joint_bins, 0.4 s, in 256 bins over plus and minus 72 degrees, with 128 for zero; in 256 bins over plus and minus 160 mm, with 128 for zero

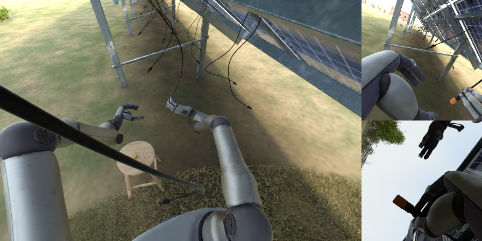R joints 24 81 61 -76 -88 -48, 759 -250 830, 96 25 14, -29 84 46, 11, tips 17 40 137, 24 68 138, 5 68 138, -13 63 134. L joints -12 54 103 -28 -41 59, 672 -24 885, 20 -86 -47, -98 -14 -16, 64, tips 17 -11 137, 26 -91 138, 6 -92 138, -11 -31 88. Camera 44 -30 1444, 63 -26 -73, -38 -93 0

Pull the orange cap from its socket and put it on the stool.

128 123 142 125 124 109 0 128 132 126 128 126 127 128 127 127 128 128 128 121 146 109 136 125 128 154 128 128 128 128 128 128 128 128 128 128 128 128
